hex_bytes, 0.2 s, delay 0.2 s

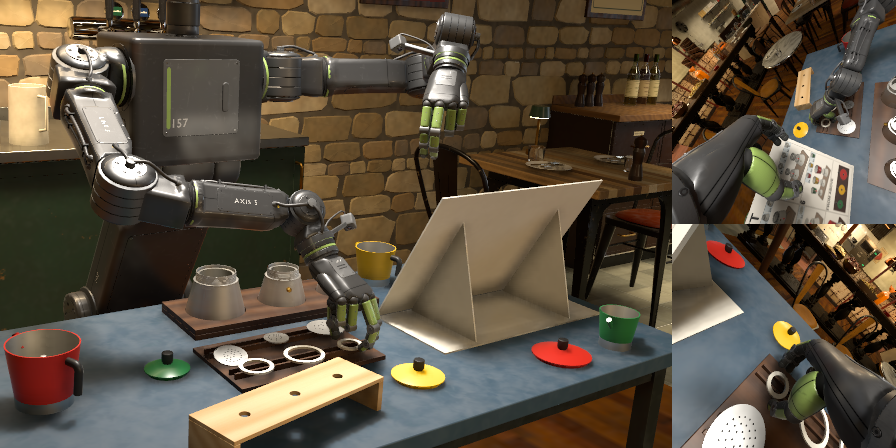R 56 535 1291, 3 100 -3, 75 -4 -66, 50, tips 15 14 124, 24 80 125, 6 80 125, -10 40 66, -21 39 60. L 183 236 1459, -1 100 1, 20 -1 98, 63, tips 15 -7 125, 24 -86 125, 7 -86 125, -10 -40 66, -22 -39 60. Base. Camera 567, 2 26 97, 100 -6 0

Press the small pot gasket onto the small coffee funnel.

7FC7F68088057FD81B96080080080080080080080080080080080080080080080080080080080080080056F800800800800800800800800800800800800800800800800800800
